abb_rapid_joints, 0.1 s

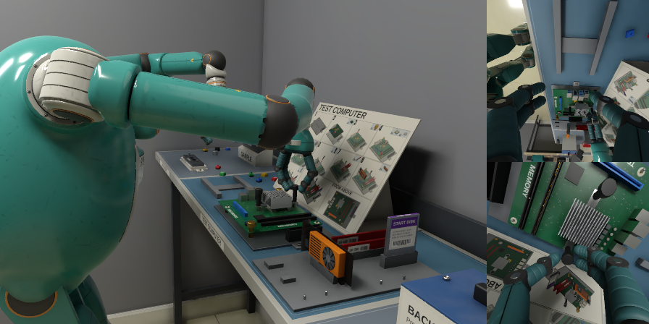R joints 83 34 -58 79 -104 98 119, 525 -74 926, 0 -1 -100, -49 87 -1, 21, tips 0 -20 145, 12 17 146, -12 18 146. L joints 80 76 -58 117 -72 74 58, 407 166 1012, 0 -38 -93, 100 0 0, 68, tips 0 43 145, 12 -42 147, -12 -42 147. Torso joints 475. Base. Camera 45 -966 1223, 35 91 -23, 94 -35 2
T_ROB_R: MoveAbsJ [82.8,33.6,-57.5,78.5,-103.7,98.5,119.0], vmax, fine, tool0;
T_ROB_R: g_MoveTo 20.8;
T_ROB_R: Set_thumb [0.0,-20.3,145.4];
T_ROB_R: Set_index [11.5,17.1,146.2];
T_ROB_R: Set_middle [-11.5,18.1,146.3];
T_ROB_L: MoveAbsJ [79.9,76.3,-58.3,116.9,-71.9,73.9,57.6], vmax, fine, tool0;
T_ROB_L: g_MoveTo 67.8;
T_ROB_L: Set_thumb [0.0,43.2,145.3];
T_ROB_L: Set_index [11.5,-41.6,146.6];
T_ROB_L: Set_middle [-11.5,-41.8,146.5];
Set_torso [475.1];
Set_base [0.0,0.0,0.0];

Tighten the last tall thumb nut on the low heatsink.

T_ROB_R: MoveAbsJ [83.9,34.2,-59.3,78.2,-102.1,97.1,92.8], vmax, fine, tool0;
T_ROB_R: g_MoveTo 22.1;
T_ROB_R: Set_thumb [0.0,-20.9,145.3];
T_ROB_R: Set_index [11.5,18.2,146.2];
T_ROB_R: Set_middle [-11.5,17.8,146.2];
T_ROB_L: g_MoveTo 68.2;
T_ROB_L: Set_thumb [0.0,43.4,145.3];
T_ROB_L: Set_middle [-11.5,-42.6,146.5];
Set_base [-0.1,-0.1,0.0];
